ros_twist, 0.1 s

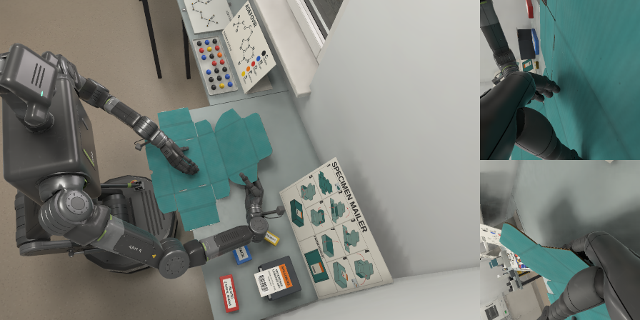R 571 -142 102, -17 96 22, 58 28 -77, 96, tips 15 -10 123, 21 100 126, 4 104 125, -13 104 122, -28 103 103. L 377 10 15, 75 -3 -66, 0 100 -4, 96, tips 15 11 123, 21 -103 124, 4 -105 126, -13 -105 122, -28 -103 103. Base. Camera 300 -533 1200, 21 37 -90, 95 -30 10

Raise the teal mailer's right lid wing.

right_twist: {linear: {x: -0.054, y: -0.002, z: 0.044}, angular: {x: 0.00, y: -0.46, z: 0.05}}
right_gripper: {position: 0.096}
right_thumb: {thumb_x: 0.000, thumb_y: 0.000, thumb_z: 0.000}
right_index: {index_x: 0.000, index_y: 0.000, index_z: 0.000}
right_middle: {middle_x: 0.000, middle_y: 0.000, middle_z: 0.000}
right_ring: {ring_x: 0.000, ring_y: 0.000, ring_z: 0.000}
right_little: {little_x: -0.001, little_y: -0.009, little_z: 0.003}
left_twist: {linear: {x: -0.001, y: -0.003, z: -0.010}, angular: {x: -0.10, y: -0.01, z: -0.01}}
left_gripper: {position: 0.085}
left_thumb: {thumb_x: 0.000, thumb_y: 0.000, thumb_z: 0.000}
left_index: {index_x: 0.000, index_y: 0.019, index_z: 0.007}
left_middle: {middle_x: 0.000, middle_y: 0.000, middle_z: 0.000}
left_ring: {ring_x: 0.000, ring_y: 0.000, ring_z: 0.000}
left_little: {little_x: 0.000, little_y: 0.000, little_z: 0.000}
cmd_vel: {linear: {x: 0.000, y: 0.000}, angular: {z: 0.00}}
